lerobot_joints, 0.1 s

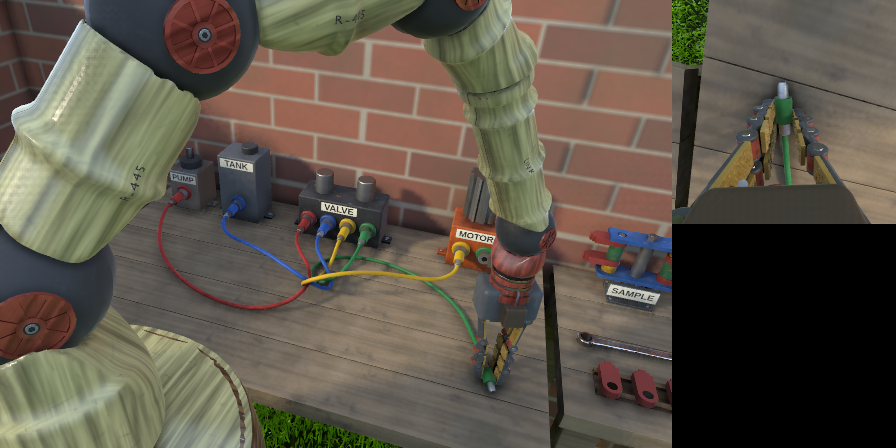R joints 40 38 35 77 -4 31 125, 483 -399 25, -4 -1 -100, -32 95 0, 19. Torso joints 352. Base. Camera -181 -309 693, 81 24 -54, 31 -95 4
{"j1.pos": 40.4, "j2.pos": 38.1, "j3.pos": 35.2, "j4.pos": 77.1, "j5.pos": -4.2, "j6.pos": 30.7, "j7.pos": 124.8, "grip.pos": 14, "t1.pos": 352.1, "forward.pos": 0.0, "left.pos": 0.0, "turn_left.pos": 0.0}

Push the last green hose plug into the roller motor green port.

{"j1.pos": 40.4, "j2.pos": 36.8, "j3.pos": 35.0, "j4.pos": 77.8, "j5.pos": -4.1, "j6.pos": 31.5, "j7.pos": 124.8, "grip.pos": 7, "t1.pos": 352.1, "forward.pos": -0.1, "left.pos": 0.0, "turn_left.pos": 0.0}
